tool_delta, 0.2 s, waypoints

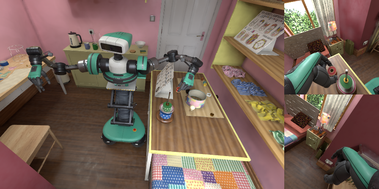R -617 549 721, 17 99 -1, 3 -1 -100, 39, tips 15 10 125, 15 83 126, 6 44 74, -10 40 66, -21 39 59. L 287 592 781, -41 91 8, 18 0 98, 16, tips 15 -25 124, 15 -67 125, 6 -45 63, -10 -42 56, -22 -42 51. Base. Camera 1705, 2 64 77, 100 -3 0

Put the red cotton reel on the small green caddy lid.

R500500500500500500501t500500500i500501500m500500500r500500500l501500500 L511503504496501509485t501490498i501511497m500501500r499500501l500500500 B500500500
